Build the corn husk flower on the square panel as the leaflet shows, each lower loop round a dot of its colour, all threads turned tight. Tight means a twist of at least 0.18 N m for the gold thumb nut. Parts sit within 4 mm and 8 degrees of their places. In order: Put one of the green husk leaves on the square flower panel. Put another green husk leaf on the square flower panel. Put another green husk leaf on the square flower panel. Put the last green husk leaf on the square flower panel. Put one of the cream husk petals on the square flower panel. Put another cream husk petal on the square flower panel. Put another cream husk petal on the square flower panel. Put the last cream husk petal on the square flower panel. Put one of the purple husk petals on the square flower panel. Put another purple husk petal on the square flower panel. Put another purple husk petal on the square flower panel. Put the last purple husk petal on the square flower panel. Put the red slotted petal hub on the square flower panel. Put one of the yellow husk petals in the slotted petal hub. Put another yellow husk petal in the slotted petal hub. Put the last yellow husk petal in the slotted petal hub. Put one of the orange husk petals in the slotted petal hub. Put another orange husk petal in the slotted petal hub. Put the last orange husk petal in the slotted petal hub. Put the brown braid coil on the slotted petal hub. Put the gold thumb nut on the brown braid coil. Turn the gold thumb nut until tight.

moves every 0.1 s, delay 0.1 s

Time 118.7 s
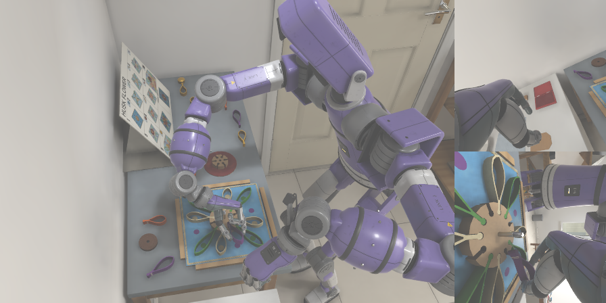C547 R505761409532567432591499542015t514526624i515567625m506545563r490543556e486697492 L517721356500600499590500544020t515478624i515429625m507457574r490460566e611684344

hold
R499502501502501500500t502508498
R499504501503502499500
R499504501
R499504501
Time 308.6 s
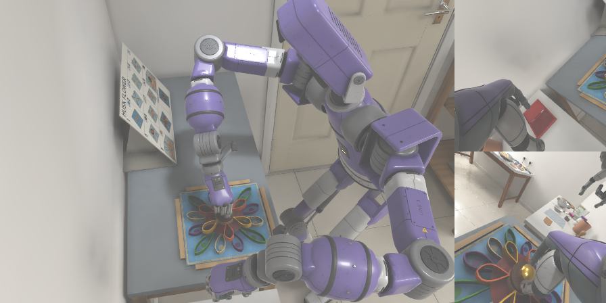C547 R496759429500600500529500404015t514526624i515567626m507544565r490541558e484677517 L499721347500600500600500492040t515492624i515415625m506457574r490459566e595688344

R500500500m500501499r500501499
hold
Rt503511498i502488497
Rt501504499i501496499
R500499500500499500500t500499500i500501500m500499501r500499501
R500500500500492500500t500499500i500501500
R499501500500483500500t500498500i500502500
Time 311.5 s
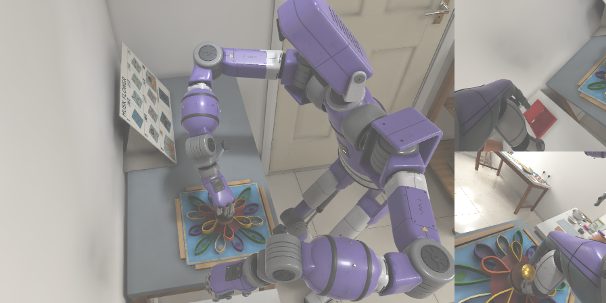C547 R496759429500600500546500411014t514526624i515567625m506543567r490541559e484682517 L499720347500600499600500492040t515492624i515415625m506457574r490459566e595687344

R501499501500513500500
Rt503513497m500501498r500501498
hold
hold
R500499500t501507499i501493499
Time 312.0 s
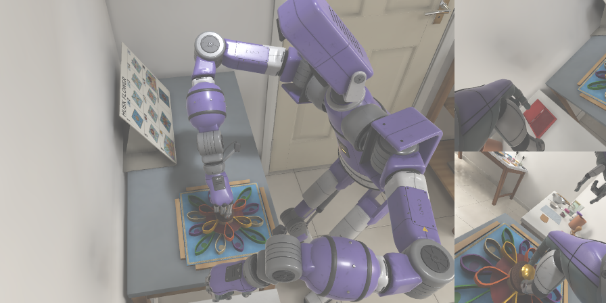C547 R496759429500600500525500403014t514526624i515567625m506544563r490542556e485674516 L499721347500600499600500492040t515492624i515415625m506457574r490459566e595687344

R500499500500499500500t499500500i500499500m500499501r500499501
R500500500500492500500t499499500i500501500
R499500500500483500500t500498500i500501500
R499500500500472500500t500498500i500502500
R500501500500463500500t500497500i500502500
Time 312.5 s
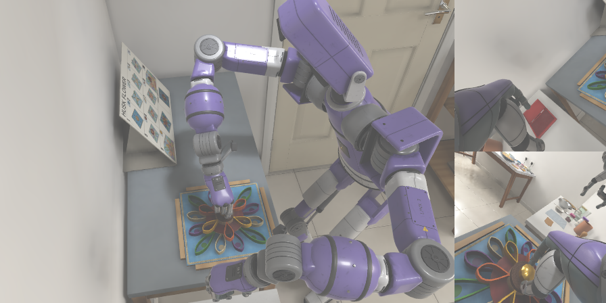C547 R496759429500600500537500407017t514524624i514569626m506543564r490541557e484679517 L499721348500600499600500492040t515492624i515415625m506457574r490459566e595687344

R500501500500459500500t500496500i500505500m500500504r500500503
R500500500500461500500t501497500m500500506r500499505
R500499500500467500500m500500506r500499506
R500500499500476500500t501504500i501494499m500501507r500499507
R500500500500487500500t500506500
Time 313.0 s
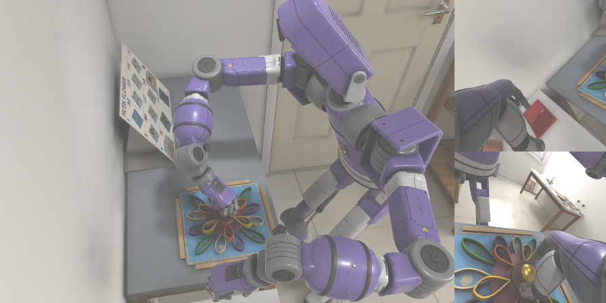C547 R496759429500600499587500451023t515520624i514574626m506543570r490540561e483691507 L499721347500600499600500492040t515492624i515415625m506457574r490459566e595687344

Rt500505500i500494500
R500500500t500504500i500496500m500500501
Rt500501500i500499500
Rt501506498i501494498m500500498r500500498
Rt501512497i502489497m500500497r500500497
Rt501514496i502487496m500500497
R500500500500502500500i502487497m500500497r500500497
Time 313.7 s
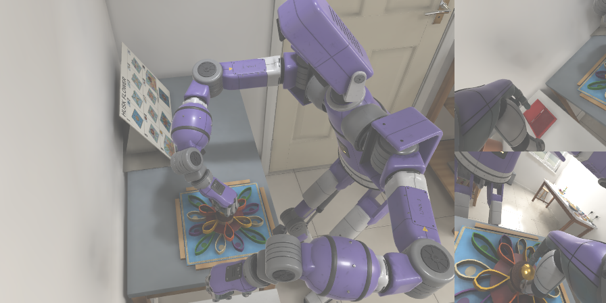C547 R496759429500600499592499462015t515526624i515568625m507544573r490540565e483692504 L499721347500600499600500492040t515492624i515415625m506457574r490459566e595687344

R500500500500509500500m500500497r500500497
R500500500500517500500m500500497
R500500500500528500500m500500497r500500497
R500500500500536500500
R500500500500540500500m500500497r500501497
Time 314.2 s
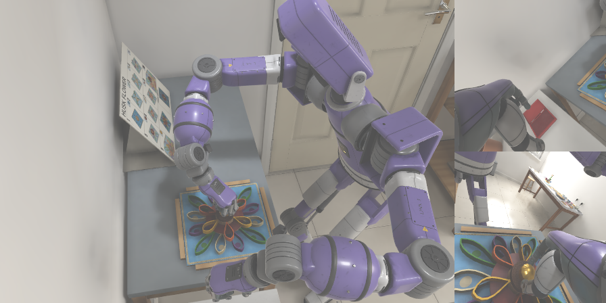C547 R496759429500600500580500439014t514527624i516567625m507544568r490540560e483690510 L499721347500600500600500492040t515492624i515415625m506457574r490459566e595687344

R500500500500540500500e502470515
R500500500500532500500t503513497m500500497r500501498
R500500500499522499500
R500500500499513499500
Rm500501498r500501499
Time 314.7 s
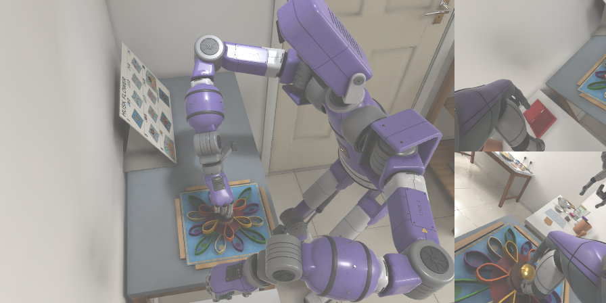C547 R496759429500600500529500404014t514526624i516567625m507544564r490541557e484677517 L499721347500600500600500492040t515492624i515415625m506457574r490459566e595688344

hold
hold
Rt502507499i500494499m500500501
R500499500501499501500t500501500i500500501m500499501r500499501
R500500500501492501500t500499500i500501500
R500501500500482500500t500498500i500501500
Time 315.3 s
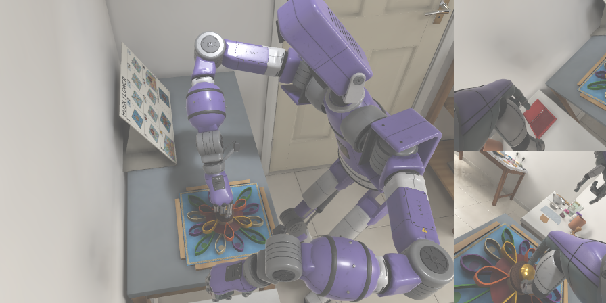C547 R496759429500600500526500403015t514526624i516568626m507545563r490542556e485675516 L499721348500600499600500492040t515492624i515415625m506457574r490459566e595688344

R499501500500472499500t500498499i500502499
R500500500500463500500t500498500i501502500
R501500499500459500500t500497500i501502500
R500500499500460500500m500500501
R500500500500467500500t500498500i499502500m500499506r500499504
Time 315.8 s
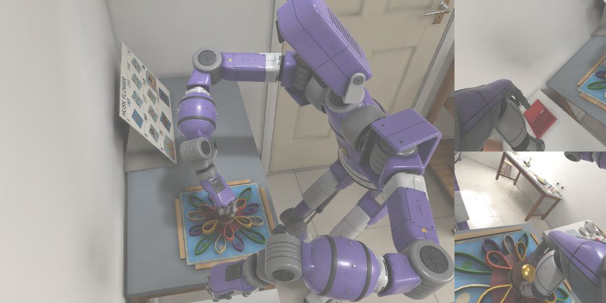C547 R496759429500600500572500431020t514523624i517571625m507544563r490541557e483689513 L499721348500600499600500492040t515492624i515415625m506457574r490459566e595688344

R500500500500477500500t501502501i498498500m500500511r500499509
R500500500500488500500t501504501i499496500
Rt501505500i500495500
Rt500506500i500494500
Rt500502500i500499500
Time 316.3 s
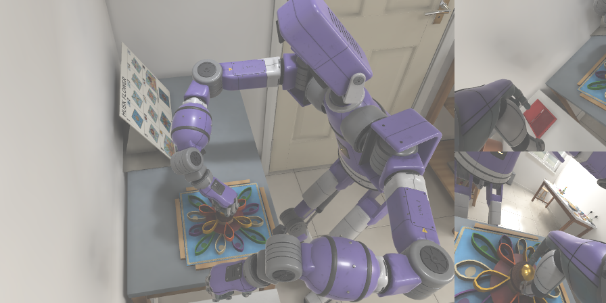C547 R496759429501600499592499461018t515524625i515569626m507544574r490540566e483692505 L499721347500600499600500492040t515492624i515415625m506457574r490459566e595688344

Rt501507498i501494498m500500499r500500499
Rt501512497i501488497m500500497r500500497
Rt502515496i502485496
R500500500500501500500m500500497r500500497
R500500500500508500500m500500497r500500497
R500500500500517500500t501515496m500500497
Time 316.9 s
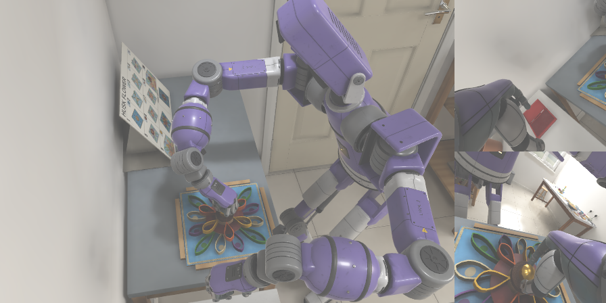C547 R496759429500600500591500459015t515526624i516567625m507544571r490540562e483692505 L499721347500600499600500492040t515492624i515415625m506457574r490459566e595688344

R500500500500528500500m500500497r500500497
R500500500500537500500
R500500500500541500500m500500497r500501497e502476525
R500500500500539500500
R500500500499532500500t502514496m500500497r500501498
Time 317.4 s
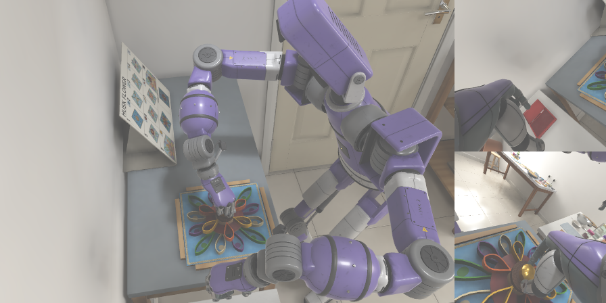C547 R496759429500600500552500414015t514526624i516567625m507544566r490541558e483686516 L499720348500600499600500492040t515492624i515415625m506457574r490459566e595688344

R500499500499523500500
R500499500500512499500m500501498r500501499
hold
R500499500500501500500
Rt503515497i501486496m500500499r500501499
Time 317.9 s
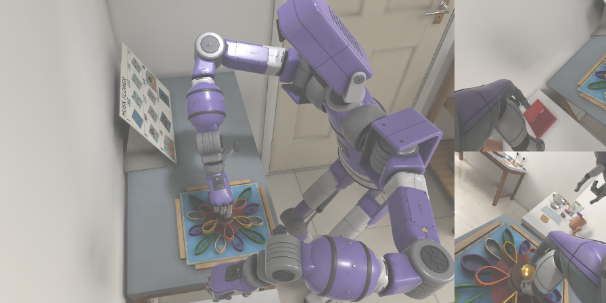C547 R496759429501600499525499403015t514526624i516567625m507545563r490542557e484675516 L499721347500600499600500492040t515492624i515415625m506457574r490459566e595688344

hold
Rt502511498i501489498
Rt500504499i501496499
R500499500500499500500t499500500i501500500m500500501r500499501
R500500500500492500500t499499500i500501500
